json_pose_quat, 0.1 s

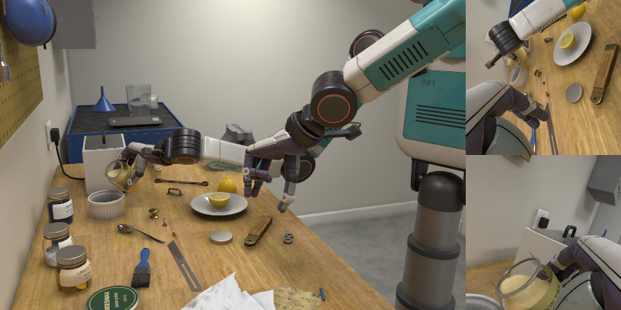R 519 -610 83, 36 -46 -81, -11 -88 46, 53, tips 17 11 123, 22 79 123, 5 79 123, -13 78 119, -27 70 108. L 490 -131 159, 26 -2 -97, 8 100 0, 66, tips 15 -7 122, 24 -88 123, 7 -88 123, -9 -31 78, -18 -32 71. Camera 1012 337 445, -66 -70 -28, -73 68 1
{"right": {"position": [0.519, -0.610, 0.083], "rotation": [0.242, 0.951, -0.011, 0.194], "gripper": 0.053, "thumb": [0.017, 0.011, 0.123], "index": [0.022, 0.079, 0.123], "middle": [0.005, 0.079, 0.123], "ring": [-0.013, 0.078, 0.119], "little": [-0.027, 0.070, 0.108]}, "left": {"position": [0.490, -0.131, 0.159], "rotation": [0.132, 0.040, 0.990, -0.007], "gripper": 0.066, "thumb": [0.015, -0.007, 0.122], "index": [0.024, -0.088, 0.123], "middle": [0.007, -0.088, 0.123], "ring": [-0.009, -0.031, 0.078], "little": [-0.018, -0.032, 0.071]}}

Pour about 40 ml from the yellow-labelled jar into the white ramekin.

{"right": {"position": [0.517, -0.610, 0.080], "rotation": [0.258, 0.956, 0.007, 0.138], "gripper": 0.038, "thumb": [0.021, 0.063, 0.100], "index": [0.020, 0.045, 0.115], "middle": [0.005, 0.057, 0.118], "ring": [-0.013, 0.072, 0.118], "little": [-0.027, 0.069, 0.108]}, "left": {"index": [0.023, -0.088, 0.124]}}
